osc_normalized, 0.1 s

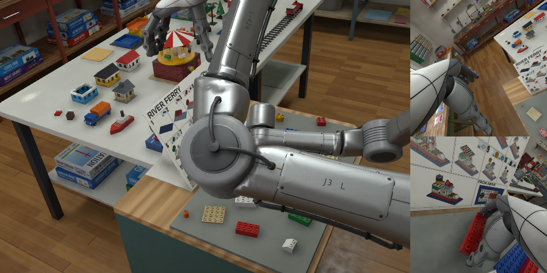R 689 -378 48, 0 1 -100, 64 -76 -1, 90, tips 10 -2 133, 26 104 135, 7 104 135, -11 44 64. L 675 -4 599, 0 0 -100, -100 0 0, 104, tips 9 10 133, 25 -112 135, 6 -113 135, -11 -113 131. Base. Camera 293 661 957, 37 -71 -60, -90 -42 -6

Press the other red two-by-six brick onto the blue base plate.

[-0.031, -0.038, 0.020, 0.002, 0.007, 0.153, -0.45, 0.000, 0.000, 0.000, 0.000, 0.000, 0.000, 0.000, 0.000, 0.000, 0.000, 0.000, 0.000, 0.000, 0.000, 0.000, 0.000, 0.000, 0.000, -1.00, 0.000, 0.000, 0.000, 0.000, 0.000, 0.000, 0.000, 0.000, 0.000, 0.000, 0.000, 0.000, 0.000, 0.000, 0.000]
